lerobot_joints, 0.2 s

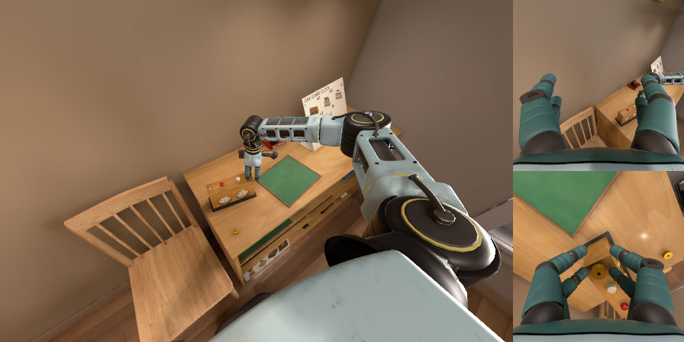R joints 80 53 -95 88 -96 76 74, 513 -289 131, 0 0 -100, -78 62 0, 29, tips 18 -23 131, 19 23 131, -19 24 131, -19 -24 131. L joints 25 55 21 141 -98 66 -75, 436 197 561, 79 -60 -14, -61 -79 -1, 112, tips 19 66 131, 19 -66 131, -19 -66 131, -19 66 131. Torso joints 776. Base. Head -33 48. Camera 119 -43 673, 55 -37 -75, -55 -83 0
{"right_j1.pos": 79.6, "right_j2.pos": 53.0, "right_j3.pos": -95.2, "right_j4.pos": 87.7, "right_j5.pos": -96.0, "right_j6.pos": 76.1, "right_j7.pos": 74.4, "right_grip.pos": 26, "right_thumb_x.pos": 18.5, "right_thumb_y.pos": -22.7, "right_thumb_z.pos": 131.1, "right_index_x.pos": 18.6, "right_index_y.pos": 22.9, "right_index_z.pos": 131.0, "right_middle_x.pos": -18.6, "right_middle_y.pos": 23.6, "right_middle_z.pos": 130.8, "right_ring_x.pos": -18.6, "right_ring_y.pos": -23.6, "right_ring_z.pos": 130.7, "left_j1.pos": 24.9, "left_j2.pos": 55.0, "left_j3.pos": 20.5, "left_j4.pos": 141.1, "left_j5.pos": -98.5, "left_j6.pos": 66.0, "left_j7.pos": -75.1, "left_grip.pos": 100, "left_thumb_x.pos": 18.6, "left_thumb_y.pos": 66.1, "left_thumb_z.pos": 131.0, "left_index_x.pos": 18.6, "left_index_y.pos": -66.2, "left_index_z.pos": 131.0, "left_middle_x.pos": -18.6, "left_middle_y.pos": -66.1, "left_middle_z.pos": 131.0, "left_ring_x.pos": -18.6, "left_ring_y.pos": 66.2, "left_ring_z.pos": 131.0, "t1.pos": 775.7, "forward.pos": 0.0, "left.pos": 0.0, "turn_left.pos": 0.0, "pan.pos": -33.4, "tilt.pos": 48.4}

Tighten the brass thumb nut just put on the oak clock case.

{"right_j1.pos": 79.9, "right_j2.pos": 51.3, "right_j3.pos": -95.4, "right_j4.pos": 84.0, "right_j5.pos": -95.1, "right_j6.pos": 76.1, "right_j7.pos": 38.3, "right_grip.pos": 26, "right_thumb_x.pos": 18.5, "right_thumb_y.pos": -22.9, "right_thumb_z.pos": 131.1, "right_index_x.pos": 18.6, "right_index_y.pos": 22.7, "right_index_z.pos": 131.5, "right_middle_x.pos": -18.6, "right_middle_y.pos": 24.0, "right_middle_z.pos": 130.8, "right_ring_x.pos": -18.6, "right_ring_y.pos": -23.6, "right_ring_z.pos": 130.7, "left_j1.pos": 24.8, "left_j2.pos": 55.0, "left_j3.pos": 20.5, "left_j4.pos": 141.1, "left_j5.pos": -98.5, "left_j6.pos": 66.0, "left_j7.pos": -75.2, "left_grip.pos": 100, "left_thumb_x.pos": 18.6, "left_thumb_y.pos": 66.1, "left_thumb_z.pos": 131.0, "left_index_x.pos": 18.6, "left_index_y.pos": -66.2, "left_index_z.pos": 131.0, "left_middle_x.pos": -18.6, "left_middle_y.pos": -66.2, "left_middle_z.pos": 131.0, "left_ring_x.pos": -18.6, "left_ring_y.pos": 66.2, "left_ring_z.pos": 131.0, "t1.pos": 775.8, "forward.pos": 0.0, "left.pos": -0.1, "turn_left.pos": 0.0, "pan.pos": -33.4, "tilt.pos": 48.4}
